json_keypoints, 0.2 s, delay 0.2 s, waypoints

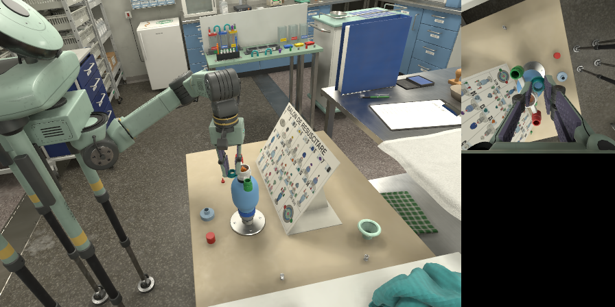R 640 -219 273, 0 -1 -100, -95 32 0, 22. Base. Camera 575 -864 767, 8 82 -57, 98 -17 -10
{"arm": {"points": [639.9, -218.6, 393.3, 659.5, -226.0, 273.3, 619.7, -212.7, 273.3]}, "base": [0.0, 0.0, 0.000]}

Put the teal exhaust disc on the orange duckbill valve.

{"arm": {"points": [678.2, -184.3, 391.3, 695.1, -192.3, 271.3, 661.3, -176.5, 271.3]}, "base": [0.7, 0.0, 0.000]}
